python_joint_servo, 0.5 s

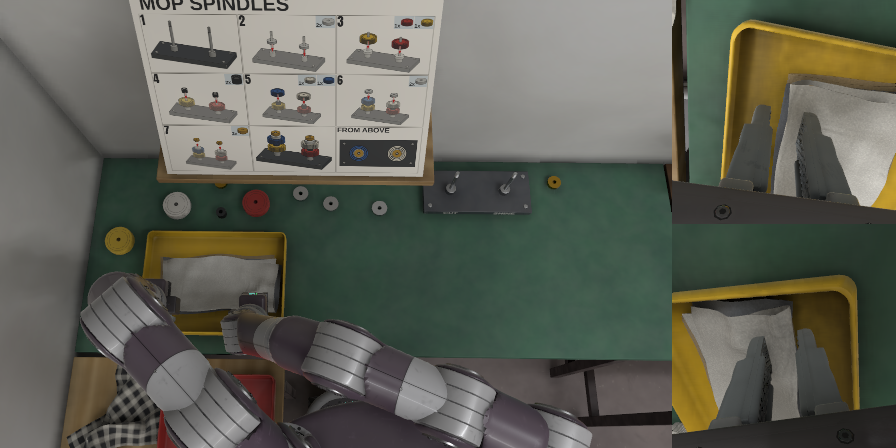R joints -64 68 1 77 -37 32 10, 353 243 47, 34 -4 -94, -94 8 -35, 22. L joints 40 38 35 89 12 15 -146, 366 433 48, 8 -1 -100, 99 -9 8, 22. Torso joints 754. Base. Camera 105 100 1287, 32 -2 -95, -7 -100 -1
right.servo_j([-1.113, 1.183, 0.015, 1.351, -0.654, 0.563, 0.180])
right.gripper.move(0.022)
left.servo_j([0.702, 0.658, 0.603, 1.561, 0.205, 0.268, -2.555])
left.gripper.move(0.022)
torso.move(0.754)
base.move(0.000, 0.000, 0.000)

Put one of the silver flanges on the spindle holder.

right.servo_j([-1.102, 1.071, 0.001, 1.430, -0.547, 0.593, 0.064])
left.servo_j([0.702, 0.536, 0.579, 1.645, 0.166, 0.329, -2.514])
